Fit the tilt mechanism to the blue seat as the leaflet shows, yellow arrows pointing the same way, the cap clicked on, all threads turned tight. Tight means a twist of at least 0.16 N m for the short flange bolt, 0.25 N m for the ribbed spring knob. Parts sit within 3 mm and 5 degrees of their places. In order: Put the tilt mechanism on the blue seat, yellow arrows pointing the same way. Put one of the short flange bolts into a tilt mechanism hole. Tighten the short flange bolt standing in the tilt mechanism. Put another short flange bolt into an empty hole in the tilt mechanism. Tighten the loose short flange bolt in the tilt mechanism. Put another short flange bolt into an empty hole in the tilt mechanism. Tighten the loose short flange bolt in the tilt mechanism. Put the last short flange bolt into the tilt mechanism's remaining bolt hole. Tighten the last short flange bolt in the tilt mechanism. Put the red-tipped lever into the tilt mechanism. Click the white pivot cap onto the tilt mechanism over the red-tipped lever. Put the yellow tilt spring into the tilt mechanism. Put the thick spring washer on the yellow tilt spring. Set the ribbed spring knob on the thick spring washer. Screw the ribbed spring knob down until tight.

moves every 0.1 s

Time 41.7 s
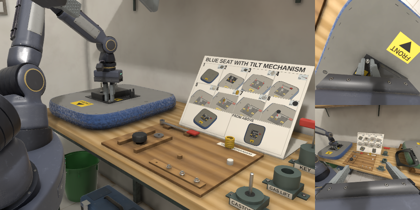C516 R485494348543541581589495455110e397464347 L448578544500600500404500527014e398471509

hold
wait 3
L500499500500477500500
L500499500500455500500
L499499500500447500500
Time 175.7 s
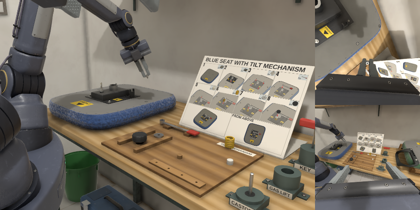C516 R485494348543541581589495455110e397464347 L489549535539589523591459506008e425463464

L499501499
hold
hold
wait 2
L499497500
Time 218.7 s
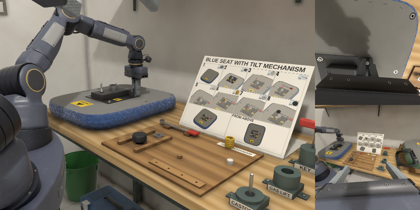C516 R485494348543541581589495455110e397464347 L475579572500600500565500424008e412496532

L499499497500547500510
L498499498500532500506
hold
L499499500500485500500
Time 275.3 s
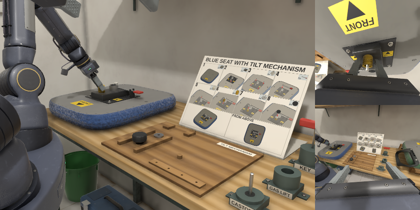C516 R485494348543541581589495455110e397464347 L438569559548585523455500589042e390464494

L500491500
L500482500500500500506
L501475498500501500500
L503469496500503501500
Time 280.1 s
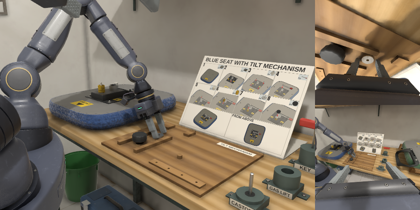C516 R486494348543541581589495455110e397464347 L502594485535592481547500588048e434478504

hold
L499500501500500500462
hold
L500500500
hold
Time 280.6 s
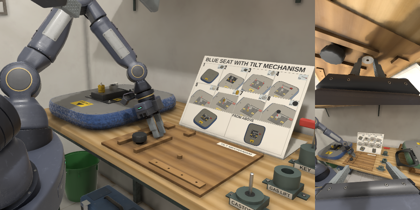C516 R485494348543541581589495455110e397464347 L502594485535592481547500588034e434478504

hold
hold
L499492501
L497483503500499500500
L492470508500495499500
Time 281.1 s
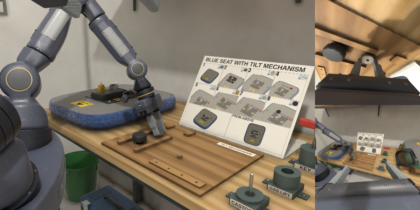C516 R486494348543541581589495455110e397464347 L501591486535592481547500588034e431477503

L486462517500490498500
L475461529501489498500
L466465539501488498500
L462470546501484497500
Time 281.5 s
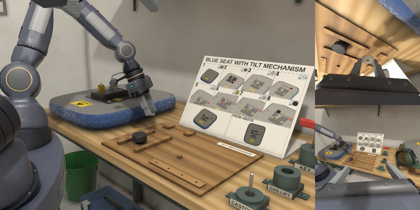C516 R486494348543541581589495455110e397464347 L494577495540591487535498594034e412468500

L461474548502480497500
L460478547502480498500
L459479548501481499500
L459481548500483500500
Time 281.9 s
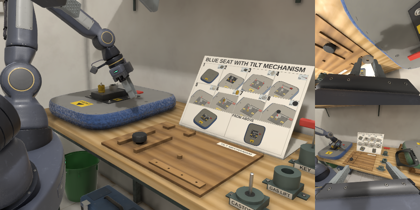C516 R485494348543541581589495455110e397464347 L475565518545589502504496600034e392463494

L458481549500483501500
L458483549499483502500
L458484548498482502500
L463488542497482502500
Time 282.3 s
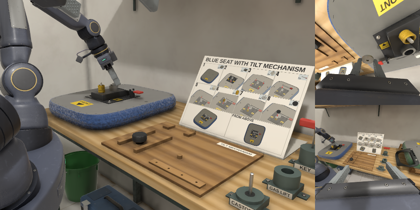C516 R485494348543541581589495455110e397464347 L457557539542590512478498597034e383462488

L469492535497484502500
L476496528499489502500
L480498523500494501500
L482501520500496501500
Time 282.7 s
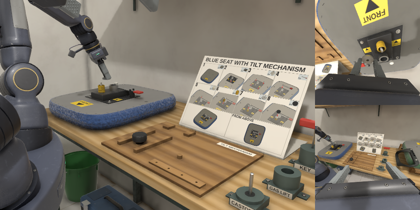C516 R485494348543541581589495455110e397464347 L446555552537591516461499592034e383462488

L482503520500496500500
L485506516500496500500
L489507512500496500500
L494505506
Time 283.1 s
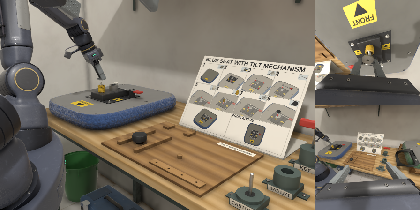C516 R485494348543541581589495455110e397464347 L440557559536592518456500590034e386463490

L498502502
hold
hold
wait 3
L501499499
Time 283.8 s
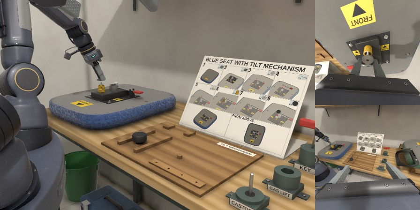C516 R485494348543541581589495455110e397464347 L439558560536592518455500589034e387463491

hold
hold
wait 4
L499503500
L499507500
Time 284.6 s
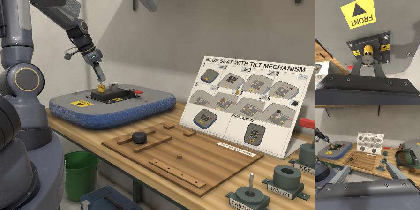C516 R485494348543541581589495455110e397464347 L439559560536591518455500589034e387463491

L499508500
L500506500
L500506499
L500507499
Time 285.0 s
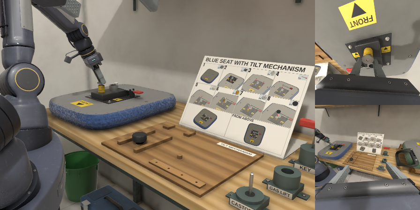C516 R485494348543541581589495455110e397464347 L439561560536592518455500589034e388463492

L499505500
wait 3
L500499499500500500512
hold
hold
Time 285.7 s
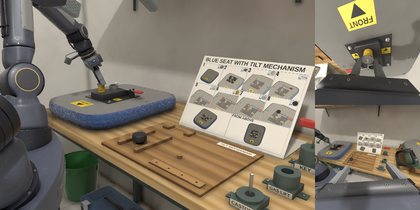C516 R485494348543541581589495455110e397464347 L439563560536592518455500589034e389463493

hold
L500500500
hold
hold
hold
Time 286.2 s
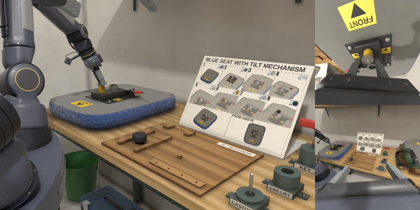C516 R485494348543541581589495455110e397464347 L439563560536592518455500589046e389463493

L500492499500500500516
L502484497500502501500
L507478486500507502500
L514479474501512503500
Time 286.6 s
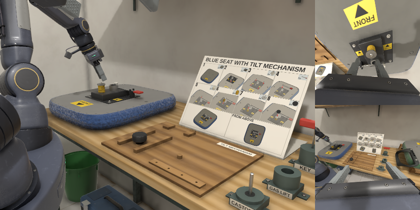C516 R485494348543541581589495455110e397464347 L441556556535592516461499592053e386463490

L522489460503517504500
L528502450506521503500
L530510447510526501500
L530512448514529500500
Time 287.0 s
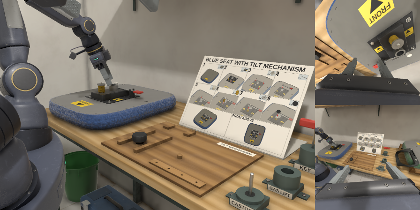C516 R485494348543541581589495455110e397464347 L451557537536592515490488599062e379462485

L531514447514529499500
L531516447511527500500
L531517446508526502500
L530518446506526504500
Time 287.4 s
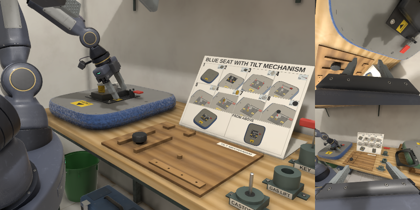C516 R485494348543541581589495455110e397464347 L466564511542590514535470589062e381463488

L528519445503527510500
L526520445500529517500
L521519452499529522500
L517518457499528524500e563515521
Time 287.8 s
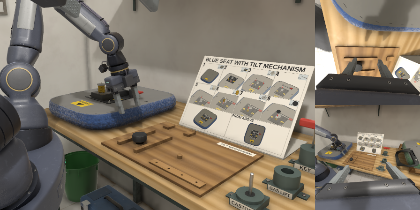C516 R485494348543541581589495455110e397464347 L476573489519598501575485565062e402465497

L514515465499520517500
L513515470500513511500
L513514473500509507500
L513515475500508505500
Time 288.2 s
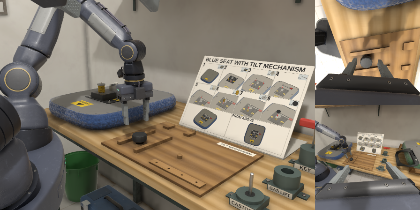C516 R485494348543541581589495455110e397464347 L482579477503600499587498549062e423471500

L510513481501507503500
L506511487501506501500
L502506494500504500500
hold
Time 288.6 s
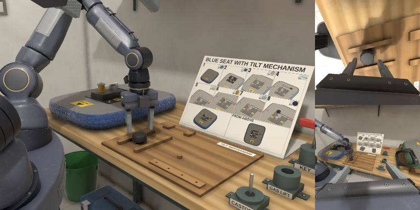C516 R486494348543541581589495455110e397464347 L485584471500600500591500541062e432474498

L499499500
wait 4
L498500501
hold
hold
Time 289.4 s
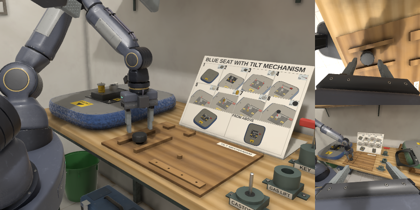C516 R486494348543541581589495455110e397464347 L485584471500600500591500541062e432474499

hold
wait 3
L499507500
L498515500
L498518500
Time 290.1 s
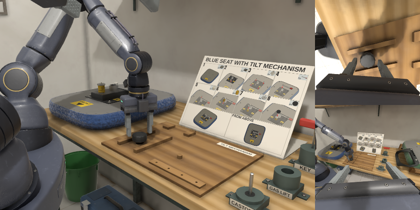C516 R486494348543541581589495455110e397464347 L484588471500600500591500541062e434475499

L499515500
L499509500
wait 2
L499499500500500500460
L499499500500500500460
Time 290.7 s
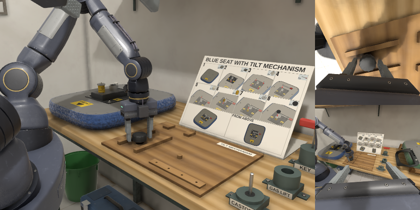C516 R486494348543541581589495455110e397464347 L484591471500600500591500541062e437477498

L499499500500500500460
hold
hold
L500500500500500500460
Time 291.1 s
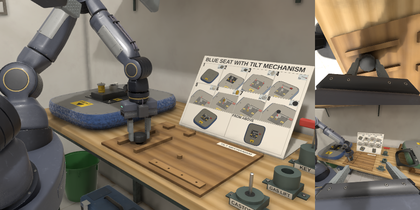C516 R485494348543541581589495455110e397464347 L484591471500600500591500541046e437477498

L500500500500500500490
L499500500500500500490
L499500500500500500490
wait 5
L499492501
L498484503500499499500
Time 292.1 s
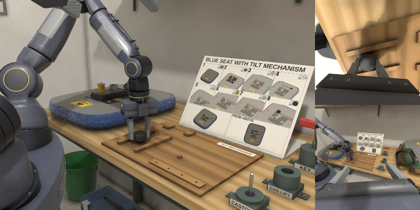C516 R486494348543541581589495455110e397464347 L484589471500600500591500541045e436477498

L493477513500495497500
L486474525501491495500
L482470538502487490500
L479467546504485484500
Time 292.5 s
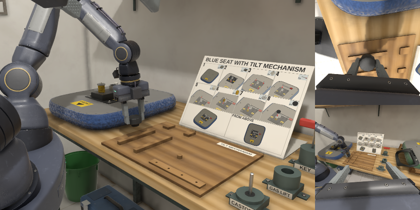C516 R486494348543541581589495455110e397464347 L479578484511599503583489555045e419469499

L477466551506484480500
L477468552508483479500
L476470553509482483500
L473470555508480487500
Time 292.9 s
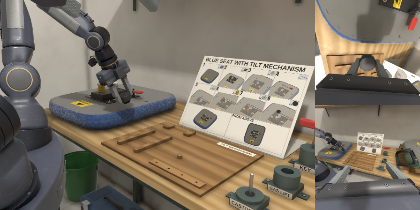C516 R485494348543541581589495455110e397464347 L470565504534592518562464569045e388463492

L472473554505481494500
L470475556501481500500
L468480554494481508500
L465484554487480513500
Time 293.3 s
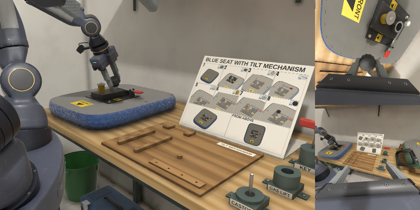C516 R485494348543541581589495455110e397464347 L455554531525593526538466586045e377463486

L465491552483481515500
L465496551481482515500
L469501547483484512500
L475505540488487508500
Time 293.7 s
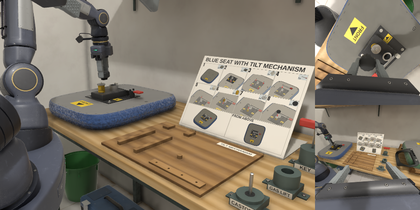C516 R485494348543541581589495455110e397464347 L441553552502600504517496598045e391463494

L481507530493490504500
L489505518498494501500
L494502509
L499500502501499500500
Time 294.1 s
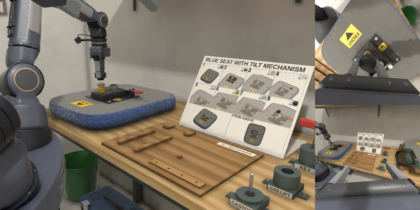C516 R485494348543541581589495455110e397464347 L437555559500600500510500600045e397466499

hold
hold
hold
hold
hold
L500500499
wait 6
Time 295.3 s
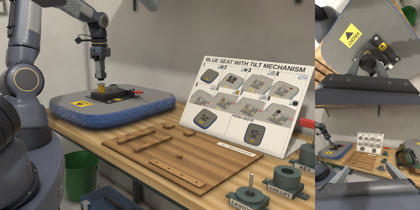C516 R485494348543541581589495455110e397464347 L437555559500600500509500600045e397466499

L499504499
L499508499
L499508500
L500506500499504500500
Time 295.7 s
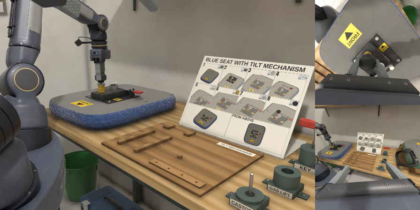C516 R485494348543541581589495455110e397464347 L437558559500600500509500600046e398466500

L500503500500523500500
L500503499500544500500
L500503499500555500500
L500503499500557500500
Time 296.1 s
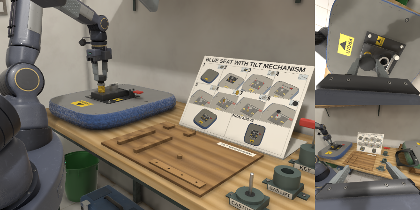C516 R485494348543541581589495455110e397464347 L437558559500600500550500586045e398466500

L500503499500556500500
L500503499500558500500
L500503499500558500500
L500503499500556500500
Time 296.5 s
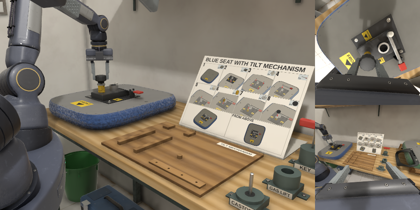C516 R485494348543541581589495455110e397464347 L437558559500600500600500509045e397466500

L500503499500556500500
L500503499499557500500
L500502499500553501500
L500502499500552500500
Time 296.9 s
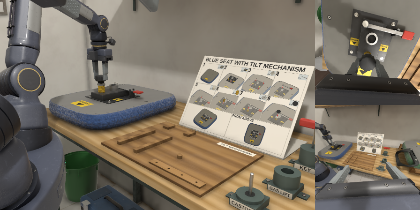C516 R485494348543541581589495455110e397464347 L437558559500600500575500434045e397466501

L500502499500550500500
L500502499500550501500
L500502499500551501500
L500502499500550500500
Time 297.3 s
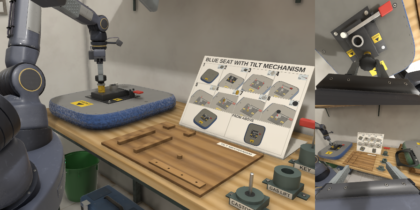C516 R485494348543541581589495455110e397464347 L437558559500600500511500401045e396467501

L500502499500550500500
L500502499500550501500
L500501499500551500500
L500501499500550500500
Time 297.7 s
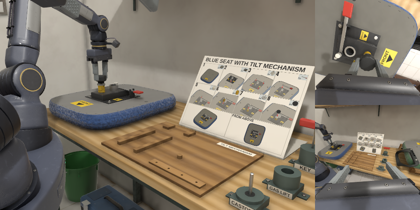C516 R485494348543541581589495455110e397464347 L437558559500600500442500419045e396467501

L500501499500550500500
L500501499500550500500
L500501499500550500500e496502503
L500501499500548500500
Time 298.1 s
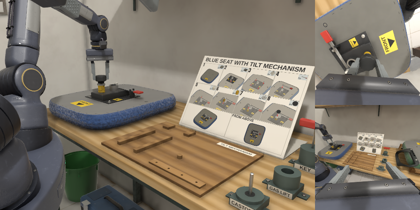C516 R485494348543541581589495455110e397464347 L437558559500600500405500470045e395467502

L500501499500530500500
hold
hold
hold
L500498499
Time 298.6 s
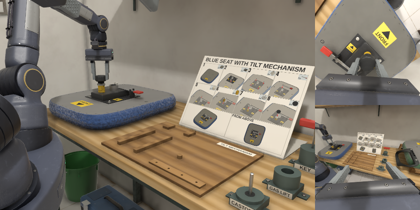C516 R485494348543541581589495455110e397464347 L437558559500600500400500505045e394467502

L500495499
L500492499
L500489499500497500500
L500489499500479500500
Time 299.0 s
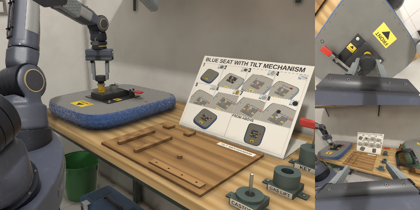C516 R485494349543541580589495455110e397464347 L437558559500600500400500505045e394467502

L500489499500459500500
L500489499500450500500
L500489499500448500500
L500489499500448501500
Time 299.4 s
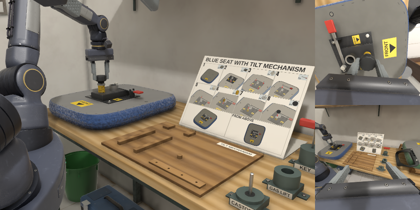C516 R485494349543541580589495455110e397464347 L437558559500600500420500440045e394467501

L500489499500448501500
L500490499501447500500
L499490499501448500500
L499490499500448500500
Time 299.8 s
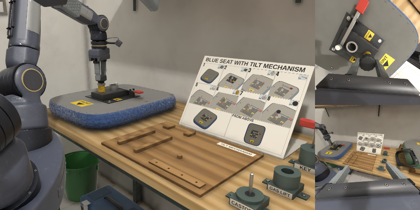C516 R485494349543541580589495455110e397464347 L437558559500600500486500401045e395467501

L499490499500448500500
L499490499501448500500
L500490499500448500500
L500490499500449500500
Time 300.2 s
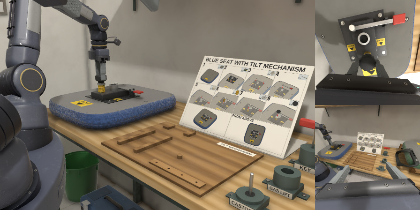C516 R485494349543541581589495455110e397464347 L437558559500600500560500420045e396467501

L499490499501449500500
L499491499501447500500
L499491499500447500500
L500490499500448500500
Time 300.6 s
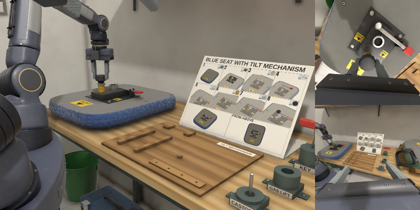C516 R485494349543541581589495455110e397464347 L437558559500600500599500485045e396466501

L499490499500449500500
L499490499501447500500
L499491499501448500500
L500490498500449500500
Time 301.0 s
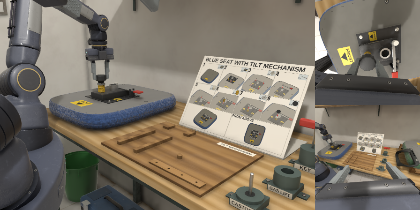C516 R485494349543541580589495455110e397464347 L437558559500600500581500558045e397466500

L500490498501448500500
L499490498501447500500
L499491499500450500500
L499490499500470500500
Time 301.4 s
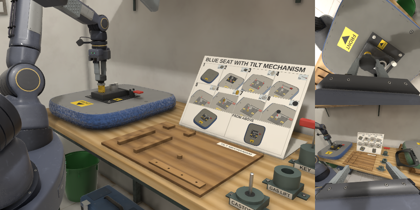C516 R485494349543541580589495455110e397464347 L437558559500600500519500598045e398466500

hold
hold
hold
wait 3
L499491499501499500500
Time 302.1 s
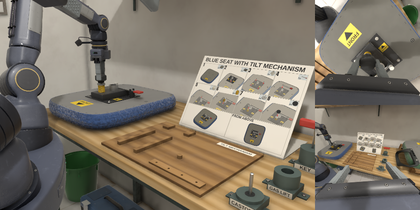C516 R485494349543541580589495455110e397464347 L437558559500600500510500600045e398466500

L499493498
L499496498
L499505498499504500500
L499504499499524500500
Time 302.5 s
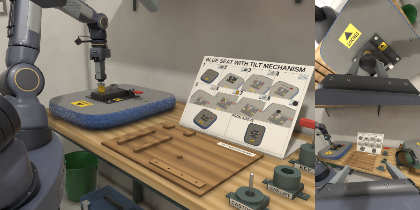C516 R485494348543541581589495455110e397464347 L437556559500600500515499599045e397466499

L499501499500544501500
L499500499500554501500
L499499500500556500500
L499499500499556500500
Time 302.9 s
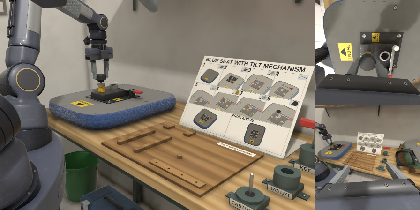C516 R485494348543541581589495455110e397464347 L437557559500600500581499558045e397466500

L500499500500555500500
L500500499500555500500
L500499499500555501500
L500499500500557501500
